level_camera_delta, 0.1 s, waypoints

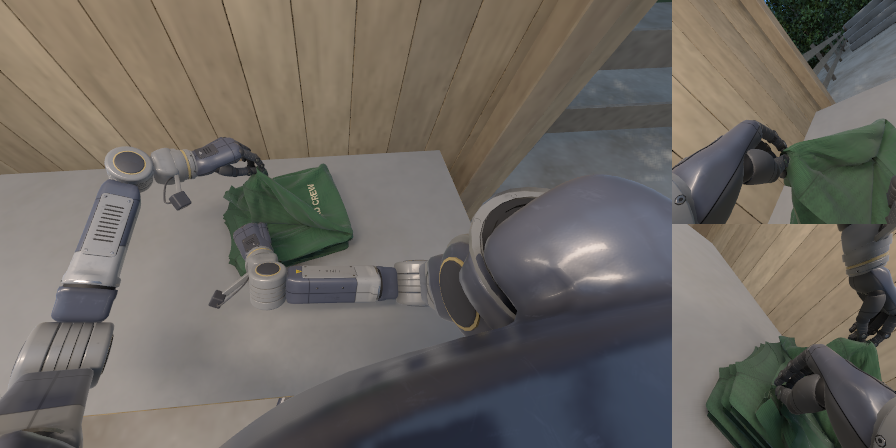R -217 598 304, -11 92 38, -53 -37 76, 0, tips 15 44 123, 22 56 127, 3 52 126, -13 54 122, -29 55 110. L -201 458 432, 39 87 31, -69 50 -53, 0, tips 16 -56 120, 20 -67 126, 5 -39 120, -13 -51 121, -27 -53 109. Base. Head -28 58. Camera 688, 0 85 53, 100 0 0

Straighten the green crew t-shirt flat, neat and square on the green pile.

R500494500501499501524t500483501i499510498m501514499r501511499l501511499 L500500500499499499500t505477484i500521492m501501499r500499500l500500500 B500500500 E500500
